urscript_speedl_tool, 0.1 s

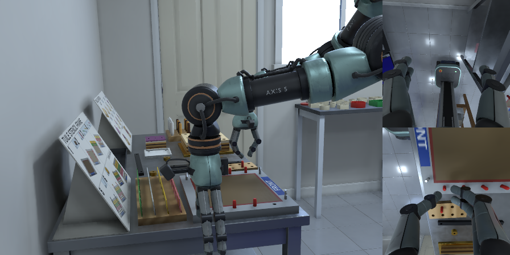R 178 349 1253, -1 100 -1, -98 -1 -18, 17, tips 0 -17 146, 12 16 147, -12 16 146. L 19 322 644, 0 100 0, -15 0 99, 126, tips 0 75 145, 12 -74 147, -12 -74 147. Base. Camera 450, -1 20 98, 100 3 0

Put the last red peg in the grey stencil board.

speedl(in_tool([-0.243, -0.056, -0.002, 0.00, 0.00, 0.00]), a=5) # right
rq_move(221) # right
set_thumb([0.000, 0.000, 0.000]) # right
set_index([0.000, 0.000, 0.000]) # right
set_middle([0.000, 0.000, 0.000]) # right
speedl(in_tool([0.000, 0.000, 0.000, 0.00, 0.00, 0.00]), a=5) # left
rq_move(0) # left
set_thumb([0.000, 0.000, 0.000]) # left
set_index([0.000, 0.000, 0.000]) # left
set_middle([0.000, 0.000, 0.000]) # left
set_base([0.000, 0.000, 0.00])
